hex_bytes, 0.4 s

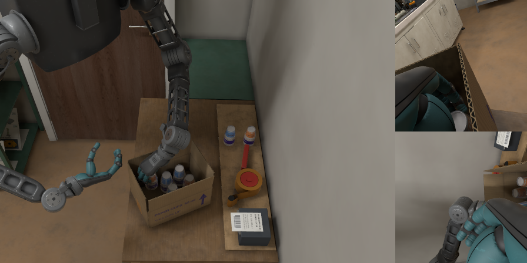R -244 1014 785, 23 -45 86, 89 47 0, 53, tips 15 13 124, 21 81 126, 4 81 125, -12 81 122. L -126 1263 870, -6 99 16, 80 -5 60, 35, tips 15 -21 124, 21 -69 125, 4 -72 126, -13 -65 121. Base. Camera 1398, 3 76 65, 100 -5 0

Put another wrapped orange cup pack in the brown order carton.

8008008008008008007318008008008008008008008008008008008007B97E29B0800800800CA7800800800800800800800800800800800800800800800
